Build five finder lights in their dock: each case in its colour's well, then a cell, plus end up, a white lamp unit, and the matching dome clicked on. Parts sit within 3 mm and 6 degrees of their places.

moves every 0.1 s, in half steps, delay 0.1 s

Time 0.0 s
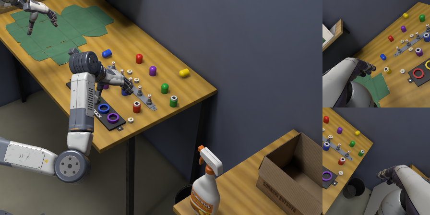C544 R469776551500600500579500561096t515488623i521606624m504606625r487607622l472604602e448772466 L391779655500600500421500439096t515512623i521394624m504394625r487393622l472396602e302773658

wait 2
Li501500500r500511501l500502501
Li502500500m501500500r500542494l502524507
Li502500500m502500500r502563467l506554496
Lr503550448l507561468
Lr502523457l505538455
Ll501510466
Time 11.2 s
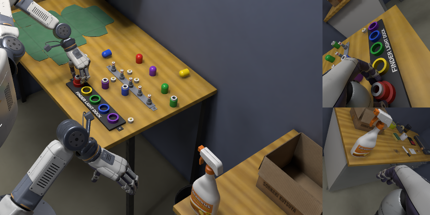C544 R479776457500600500599500487096t515488623i521606624m504606625r487607622l472604602e403772412 L425841650498600499422499563040t515482625i524426626m506427625r490459560l479461554e345742672

L500490500t500501500i500497500m500497501r500501505l500500502
L500470500r500501505l500499503
L501452515500504500500r500500502
L500444542500514500500m500499500r500500502l500500502
L502456573498524499500l500500501
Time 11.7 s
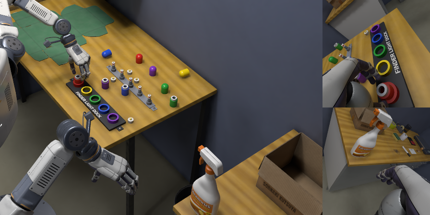C544 R479776457500600500599500487096t515488623i521606624m504606625r487607622l472604602e403772412 L425835652498600499424499564043t515482625i524423626m506424626r490460565l478460558e343740671

L505478601498532499500e505538515
L505502612500536500500l501500501
L506514616500538500500
L505518612501538498500
L504520608501536498500
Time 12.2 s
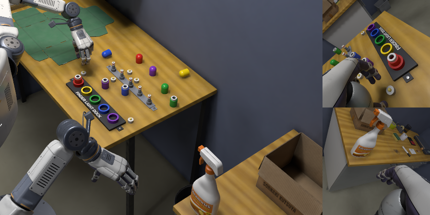C544 R479776457500600500599500487096t515488623i521606624m504606625r487607622l472604602e403772412 L426832676499600499444501583044t515482624i524423626m506424626r490460566l479461559e345749674

L503522592503530499500
L503524569502522501500
L501520540502512501500
hold
L499502504502502501500
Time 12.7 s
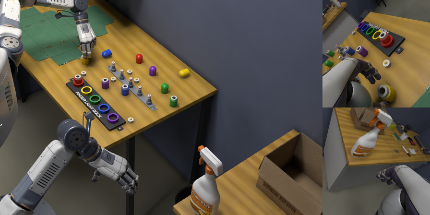C544 R479776457500600500599500487096t515488623i521606624m504606625r487607622l472604602e403772412 L426837693500600499461501592044t515482625i524423626m506424626r490460566l479461559e358757679

hold
hold
L501516498
L501528496t500495500i500506500m500506500
L501536496
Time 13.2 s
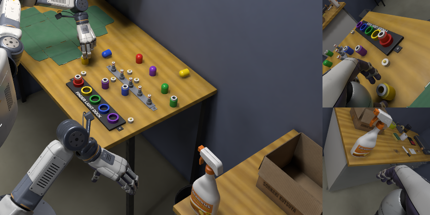C544 R479776457500600500599500487096t515488623i521606624m504606625r487607622l472604602e403772412 L426840693500600500462500592041t515482625i524425626m506425626r490460566l479461559e359758679

L501532498t500495500i500506500m500506500
L500522500t500496500i500506500m500506500
L500510500t500496500i500506500m500506500
Lt500496500i500506500m500506500
Lt500497499i499502499m500502499
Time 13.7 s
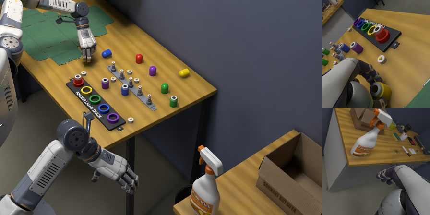C544 R479776457500600500599500487096t515488623i521606624m504606625r487607622l472604602e403772412 L426844693500600500462500592028t515476625i524433626m506433626r490460566l479461559e360759679

Lt500490498i499504499m500504498r500500498l500500499
L500500500t501483496i499506498m500506497r500500497l500500497
Lt501482495i499508498m499508497
Lt501482495i499510497m499509496r500500497l501500497
Lm499510496r500500497
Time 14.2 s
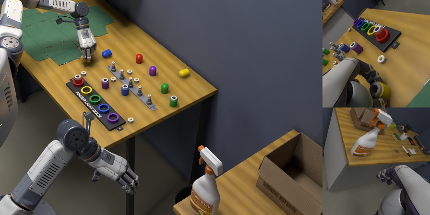C544 R479776457500600500599500487096t515488623i521606624m504606625r487607622l472604602e403772412 L426844693500600500462500592025t515474624i524434626m506434625r490460564l479460557e360759679

Lr500500497l501499498
Li498509498m500509497r500500497l500500498
L501492492
L504478478500504500500r500499497l500500498
L506464453500512500500
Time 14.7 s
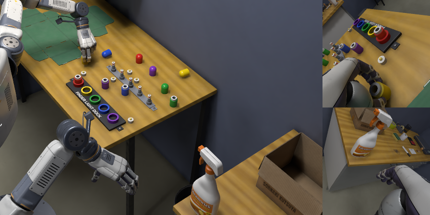C544 R479776457500600500599500487096t515488623i521606624m504606625r487607622l472604602e403772412 L427842691500600500462500593025t515474624i524435626m506434625r490460559l479460553e359758679

L510456423500522500500
L514454399500528500500r500499498l500499499
L518456388500530500500
L517458385500530500500
L518458383497530501500r499499499l500499499
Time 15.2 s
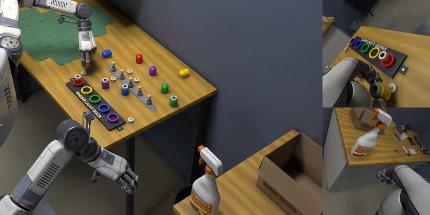C544 R479776457500600500599500487096t515488623i521606624m504606625r487607622l472604602e403772412 L430832668500600501483499599025t515474624i524435626m506434625r490458557l478459551e356755678

L518460383497532501500
L518464383498532499500
L516486389500530500500
L514520401500526500500
L511546427499520502500
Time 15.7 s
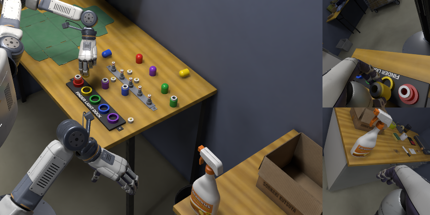C544 R479776457500600500599500487096t515488623i521606624m504606625r487607622l472604602e403772412 L434827641500600501508499600025t515474624i524435626m506434625r490458556l478458551e363757679

L506556458
L503544486498504499500
hold
hold
hold
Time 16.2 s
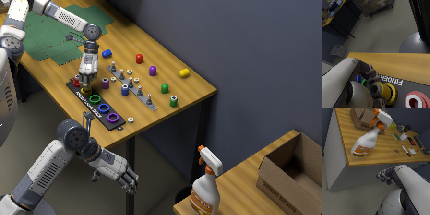C544 R479776457500600500599500487096t515488623i521606624m504606625r487607622l472604602e403772412 L435835636500600500513500599025t515474624i524435626m506434625r490458556l478458551e369759680

L500500500
hold
L501504498501500503500
L501508498501500504500
L501514498
L500518500
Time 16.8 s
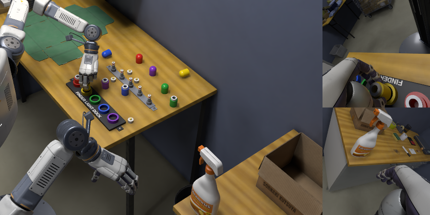C544 R479776457500600500599500487096t515488623i521606624m504606625r487607622l472604602e403772412 L435836636498600500513500599025t515474624i524435626m506434625r490458556l478458551e370760680

L500520500
L500522500
L500518500
L500512500
hold
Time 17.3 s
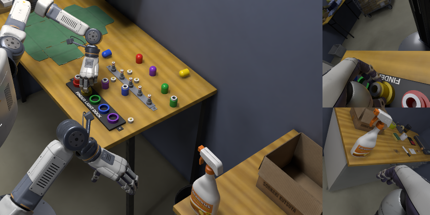C544 R479776457500600500599500487096t515488623i521606624m504606625r487607622l472604602e403772412 L435841636498600500513500599025t515474624i524435626m506434625r490458556l478458551e372760680

L500502500
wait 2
Lt501491498i499505499m500505499
Lt500499500i500500501m500501500
Lt500502500i500498500m500498500
Lt500504500i500496500m500496500
Lt500505500i500492499m500493500r500501502l500501501
Lt500505500r501503503l501503503
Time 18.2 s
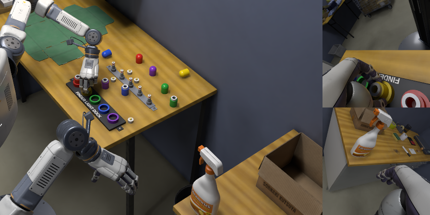C544 R479776457500600500599500487096t515488623i521606624m504606625r487607622l472604602e403772412 L435841636498600500513500599030t515477624i524432626m506432626r490458556l478458551e372760680

Lt500501500i500496500r500501506l500501504
Lr500501504l500501503
L500488500t500502500i500498500m500497500r500500503l501500505
L500466500r500500502
L522452497500492500500r500500502l501500504
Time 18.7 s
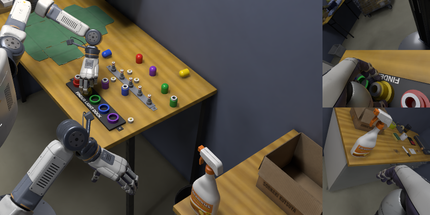C544 R479776457500600500599500487096t515488623i521606624m504606625r487607622l472604602e403772412 L435840636498600500513500599041t515481624i524425626m506425626r490460562l479461557e371760680

L560454492500480500500r500500502l500500502
L598470486500470500500r500500502
L620484483500464500500r500500502
L627494483501462498500
L625498483501460498500
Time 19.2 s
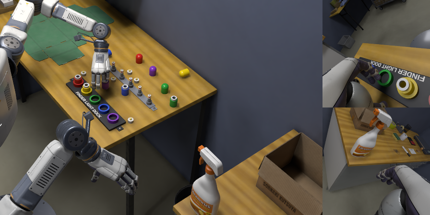C544 R479776457500600500599500487096t515488623i521606624m504606625r487607622l472604602e403772412 L453832633498600500493500600044t515483624i524424626m506424626r490460565l479461559e383766680

L625496483501460498500
L627496483501460498500
L626498485501460498500
L627498483501460498500e578524470
L627498483501460498500e580518465
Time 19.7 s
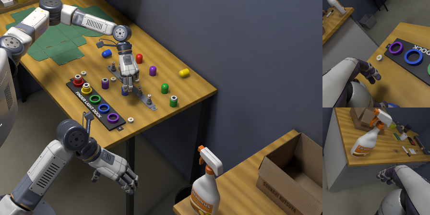C544 R479776457500600500599500487096t515488623i521606624m504606625r487607622l472604602e403772412 L483831629498600499461500592044t515483624i524424626m506424626r490460566l479461559e402774674

L627498483501460496500
L627498483503460497500
L625498483503462497500
L624502484501462498500
L620512485501462498500
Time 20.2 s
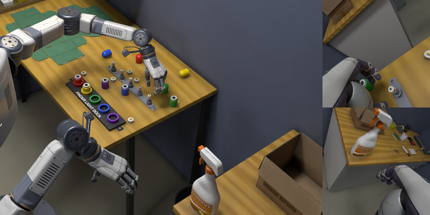C544 R479776457500600500599500487096t515488623i521606624m504606625r487607622l472604602e403772412 L514831625499600500434500575044t515483624i524424626m506424626r490460566l479461559e423778662

L600522488501468498500e569506437
L567532492503478497500
L535532497
L513520500
hold
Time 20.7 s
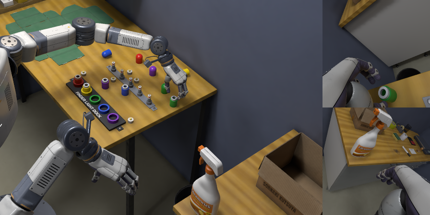C544 R479776457500600500599500487096t515488623i521606624m504606625r487607622l472604602e403772412 L531836623500600500421500561044t515483624i524424626m506423626r490460566l479461559e433780652

L500500500500500500500
hold
hold
L499516502
L497532503t500495500i500506500m500506500
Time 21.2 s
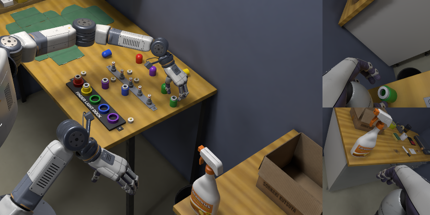C544 R479776457500600500599500487096t515488623i521606624m504606625r487607622l472604602e403772412 L532837623500600500421500561044t515483624i524424626m506423626r490460566l479461559e434780652

L497542503
L499536502t500495500i500506500m500506500
L500522500t500496500i500506500m500506500
Lt500496500i500506500m500506500
Lt500496500i500506500m500506500
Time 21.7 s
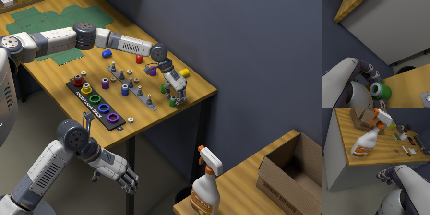C544 R479776457500600500599500487096t515488623i521606624m504606625r487607622l472604602e403772412 L531844623500600500421500561029t515477625i524433626m506433626r490460566l479461559e434784651

L500500500t500501500i499501500
Lt501493498i499504499m500503498
Lt501485497i499506498m500505497r500500497l500500497
Lt502480495i499508497m500507496l501500497
Lr500500497
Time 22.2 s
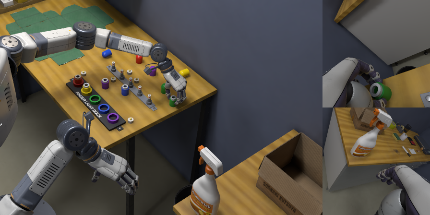C544 R479776457500600500599500487096t515488623i521606624m504606625r487607622l472604602e403772412 L531844623500600500421500561026t515476624i524435626m506435625r490460564l479461558e434784651

Lt501482495i498509497m500509497r500500497l501499498
Ll500500498
Lr500500497l500500498
L498488499r500500497l500500498
L496468501
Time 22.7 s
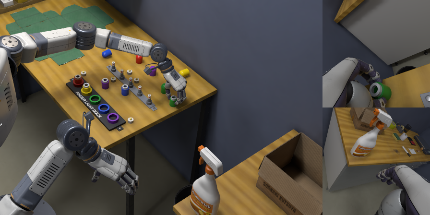C544 R479776457500600500599500487096t515488623i521606624m504606625r487607622l472604602e403772412 L531844623500600500421500561025t515475624i524435625m506435625r490460559l479460554e434784651

L483444500501504498500r500499498l500499498
L461426501500512500500
L432428499500522500500
L407444499500532500500r500499499l500499498e436472560
L390470499500536500500e427478561
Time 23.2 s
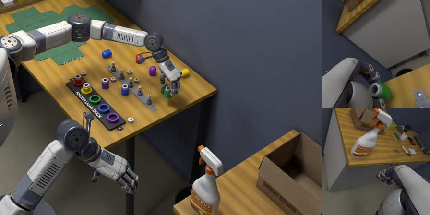C544 R479776457500600500599500487096t515488623i521606624m504606625r487607622l472604602e403772412 L522830623501600500427500568025t515475624i524435625m506435625r490459558l478459552e428779658

L382486499499540502500e425480556
L379494500499540502500i499509498r499499499e421488550
L377498499499540502500e423488545
L379498500499540502500e425484539
L377498499499542502500
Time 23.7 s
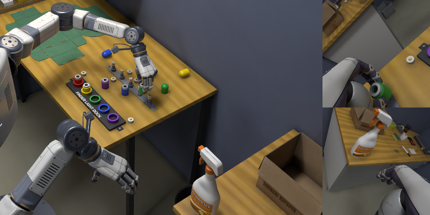C544 R479776457500600500599500487096t515488623i521606624m504606625r487607622l472604602e403772412 L491827623501600501455500589025t515475624i524435626m506435625r490458556l478458551e406774673

L380496498499540502500
L380498498499540502500
L378498497499540504500
L379500500499540504500
L384510499499540502500
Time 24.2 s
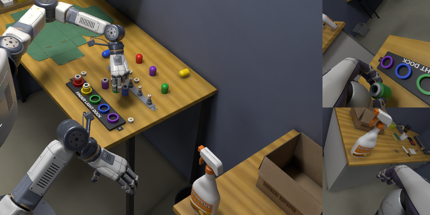C544 R479776457500600500599500487096t515488623i521606624m504606625r487607622l472604602e403772412 L462826622500600500486500599025t515475624i524435626m506435625r490458556l478458551e389768679

L394528499499536502500
L418544499499528502500
L451548500499516502500
L478540501
hold
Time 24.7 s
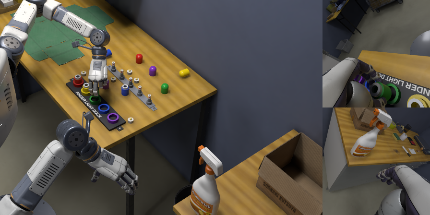C544 R479776457500600500599500487096t515488623i521606624m504606625r487607622l472604602e403772412 L446833622500600500505500600025t515475624i524435626m506435625r490458556l478458551e380764680

Lt500483496r500499500
hold
hold
L501504496499500502500
L502510494501502503500
